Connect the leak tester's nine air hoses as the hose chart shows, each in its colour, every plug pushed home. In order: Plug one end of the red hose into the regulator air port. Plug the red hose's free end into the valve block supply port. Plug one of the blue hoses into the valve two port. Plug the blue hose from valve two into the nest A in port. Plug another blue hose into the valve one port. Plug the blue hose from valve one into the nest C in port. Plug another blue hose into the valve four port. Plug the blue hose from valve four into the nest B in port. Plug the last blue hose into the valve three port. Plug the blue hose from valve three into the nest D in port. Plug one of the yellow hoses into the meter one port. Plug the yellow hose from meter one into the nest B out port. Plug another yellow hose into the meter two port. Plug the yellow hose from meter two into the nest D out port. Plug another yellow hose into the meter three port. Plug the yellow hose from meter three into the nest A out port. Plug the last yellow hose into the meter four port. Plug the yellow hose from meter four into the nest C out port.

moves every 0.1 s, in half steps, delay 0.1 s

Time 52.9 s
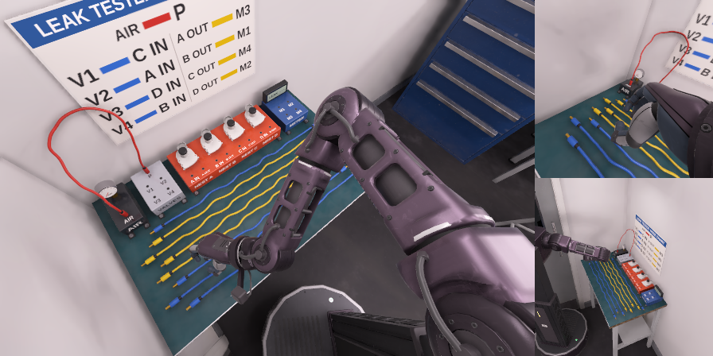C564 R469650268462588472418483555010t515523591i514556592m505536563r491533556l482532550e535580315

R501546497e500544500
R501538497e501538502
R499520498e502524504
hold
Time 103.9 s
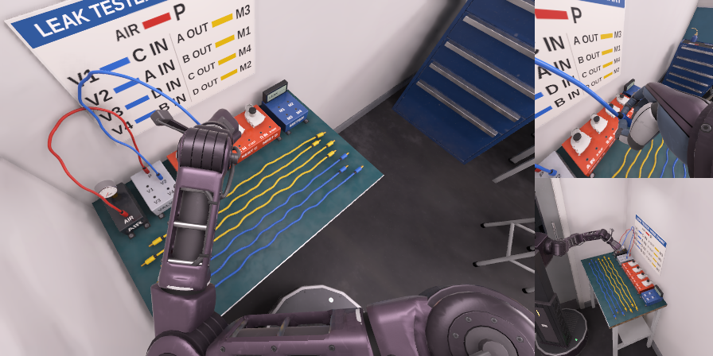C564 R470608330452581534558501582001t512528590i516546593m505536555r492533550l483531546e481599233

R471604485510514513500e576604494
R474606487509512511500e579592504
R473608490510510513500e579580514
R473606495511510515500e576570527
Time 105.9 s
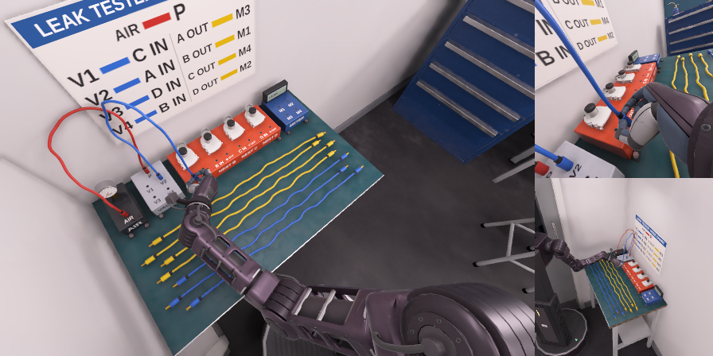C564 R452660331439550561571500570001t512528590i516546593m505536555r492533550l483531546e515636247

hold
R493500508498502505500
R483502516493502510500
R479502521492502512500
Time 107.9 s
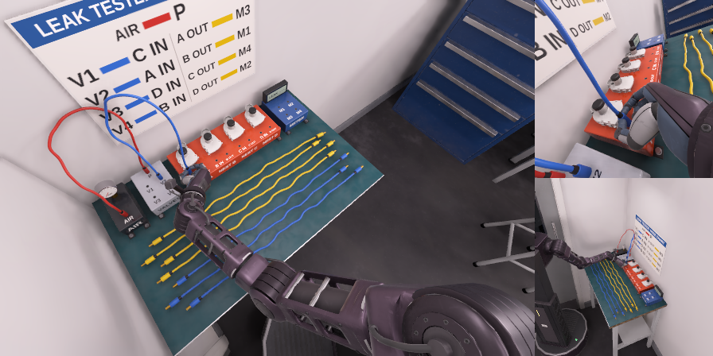C564 R446663338434546559572516568001t513528590i516546593m505536555r492533550l483531546e509632255

R507510490501500497500
R505512491506500493500
R503512492508500490500
R502510495507500490500
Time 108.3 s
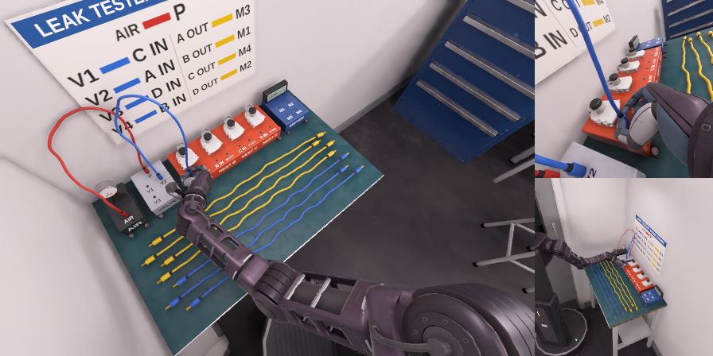C564 R446664337435546561572510569001t514528590i516546593m505536555r492533550l483531546e510632254

R502510495504500494500
hold
hold
Rt503518490i504482487
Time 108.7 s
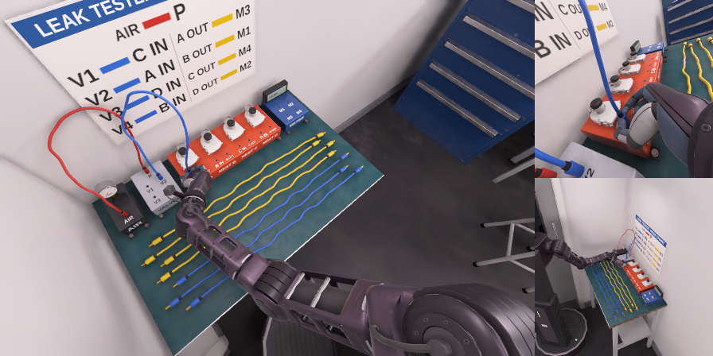C564 R446665337436546562572507569001t514528590i516546593m505536555r492533550l483531546e510632255

Rt501506497i501493496
Rt500499500i500501500
Rt500497500i500503500
Rt500494501i500505500
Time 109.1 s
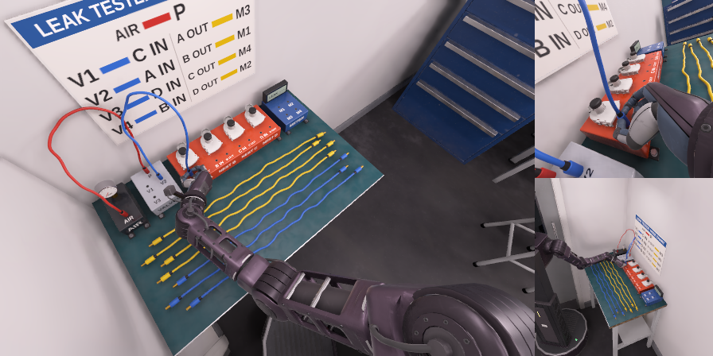C564 R447665337437547562572507569003t515527590i516548594m505536555r492533550l483531546e510632255

Rt499494500i499508498m500500503r500500502l500500501
Rt500497500i499507498m500500505
Rt500502500i499503499m500500505r500500503l499501503
Rt500504500m500500504r500500503
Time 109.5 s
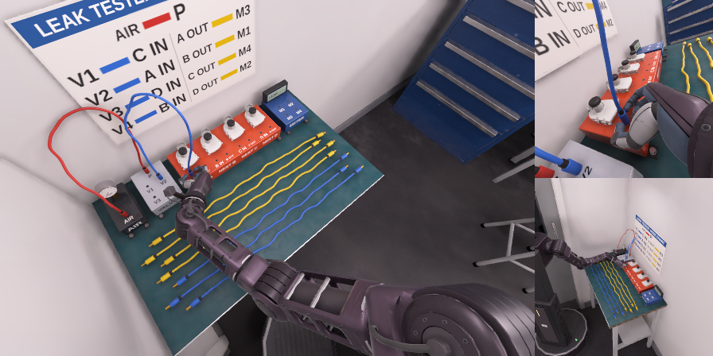C564 R446665337437547562572507569012t514521590i515556592m505536559r492533552l483531547e510632255

R502500499i500498500r500500504
Rm500500502r500501504
Rr500501504l500501501
R502500499r499502504
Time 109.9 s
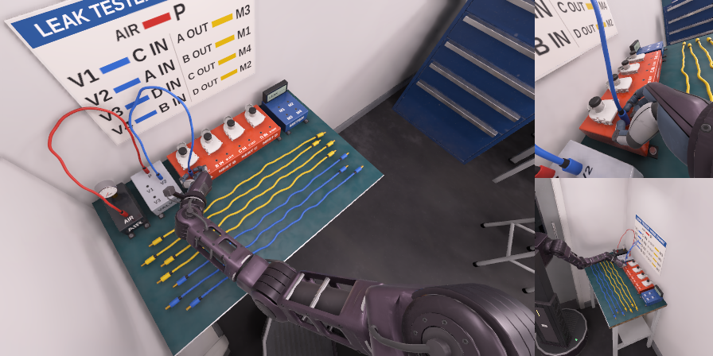C564 R446665337437547562572507569008t514525590i515554592m505536562r492533555l482532550e510632254

R502498499
R502496499r499502502
R502494499498498495500
R501488497495498489500r500501501
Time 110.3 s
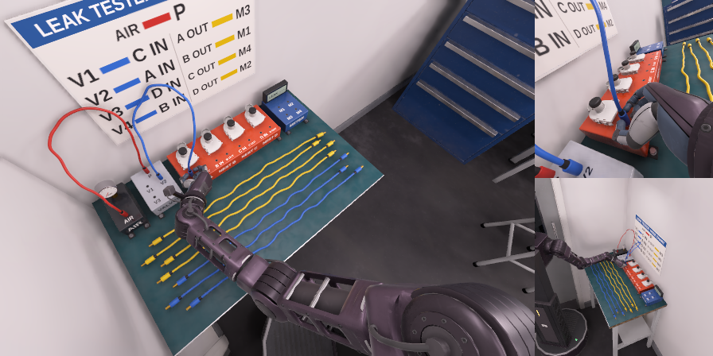C564 R447665337437549561572507569008t514525590i515554592m505536562r491535558l482533550e510632254

R500484496493500484500r501499498
R500484496492500482500r501499497
R499484498493500484500
R499488498494500487500
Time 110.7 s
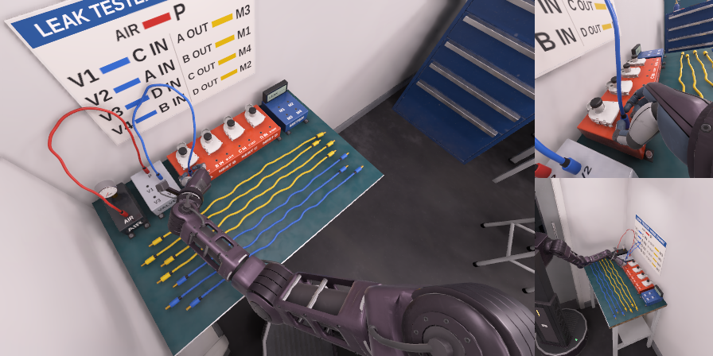C564 R446662336444559558572502569008t514525590i515554592m505536562r492534556l482533550e507631253

hold
R502496499501500497500
hold
hold
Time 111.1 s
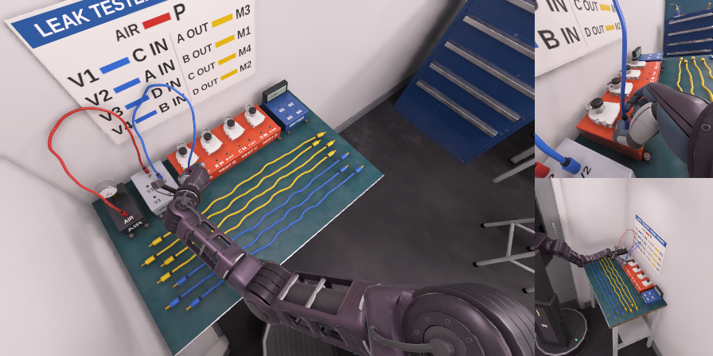C564 R446662336446561557572500569008t514525590i515554592m505536562r492534556l482533550e506630254

hold
hold
R504498498
R505500498
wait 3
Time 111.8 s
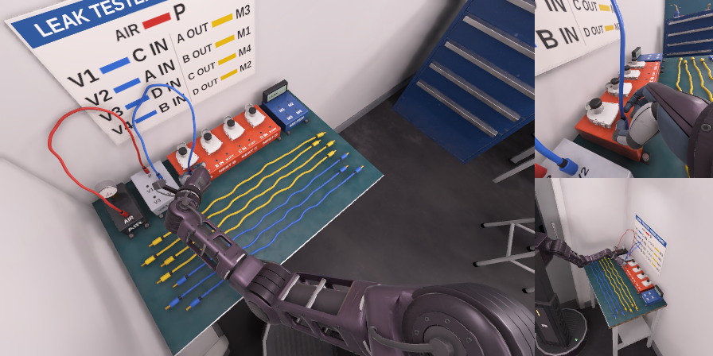C564 R447662336446561557572500569008t514525590i515554592m505536562r492534556l482533550e507630253

hold
R502498499t500504500i500495500
hold
Ri500495500
Ri501495500
Ri501495500
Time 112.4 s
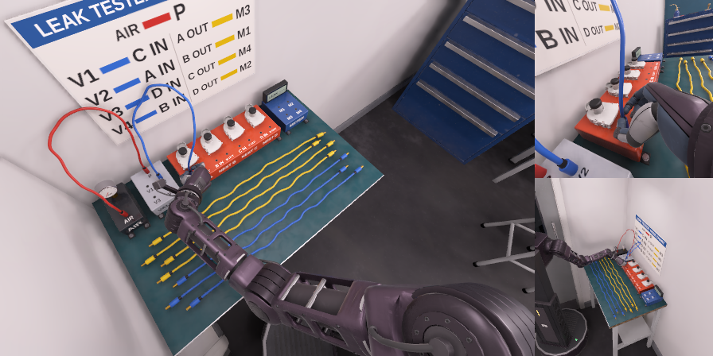C564 R447662337446561557572500569002t514529590i515549592m505536562r492534556l482533550e507630253

Rt501502500i501495499
Rt500499500i500499499
Rt501503499i501496498m500500499r500500499l501500499
R499500498m500500497r500500497l501500498
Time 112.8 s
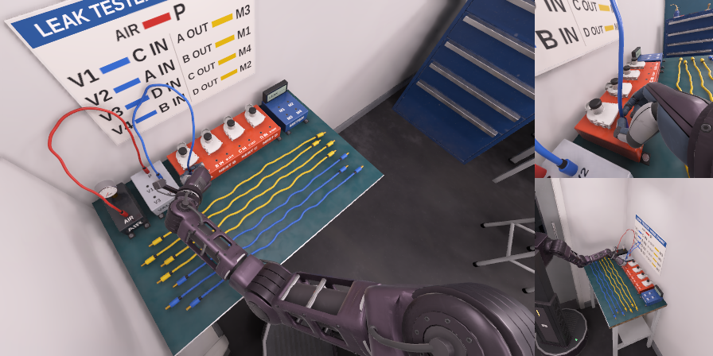C564 R447662337446561557572500569000t514529591i516547592m505536562r492534556l482533550e507630253

R497504499i501495498
R496506500m500500497l500500498
R497510499m500500497r500500498l500500498
R500514500r500500498l500500498
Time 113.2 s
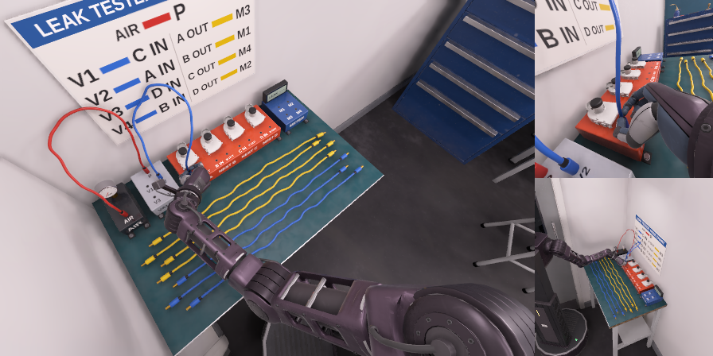C564 R446662337446561557573500569000t515529590i516546592m505536559r492534553l482533548e506630254

R502518499497498499500i500496498m500500498r500500498l500500498
R501520497
R498520496
R498518496t499504499m500501499r500501499l500501499
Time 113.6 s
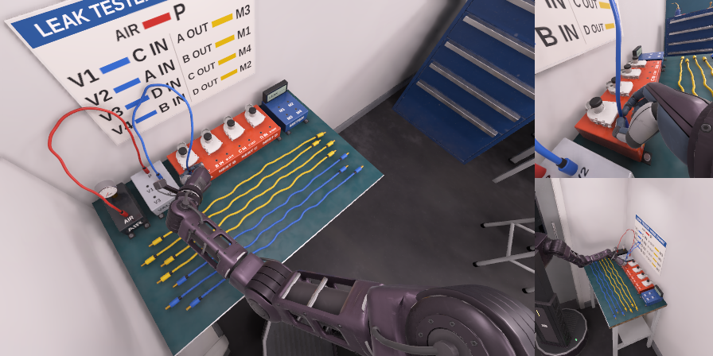C564 R447663337445561557572500569000t516528590i516546591m505536557r492534551l482533546e506630255

hold
hold
R500518496
R502520495
R503518497
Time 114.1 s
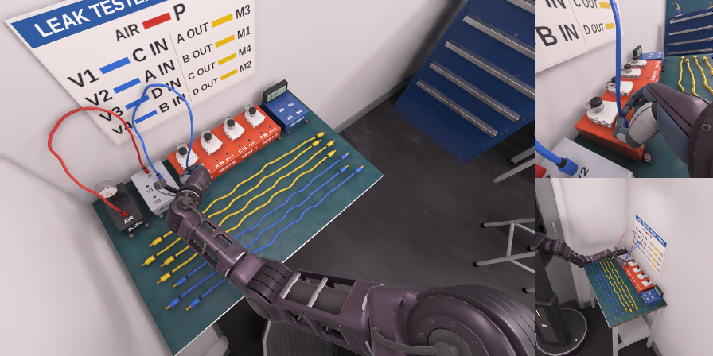C564 R447664337445561557572500569001t516528590i516546591m505537556r492535550l482534545e507630255

hold
R502514495
hold
R501514493
R498514492
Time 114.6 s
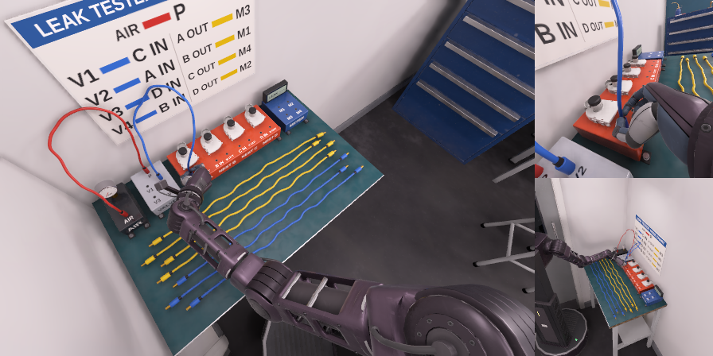C564 R447664337445561557572500569000t516529590i516546591m505537556r492535550l482534545e507630255

R499514494
R500514496
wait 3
R500508496t499503499i500497499
R503504492t498500500i499502500m500500503r500500502l500500501
R518494476t499496500i499507500m500500505r500499504l500499503
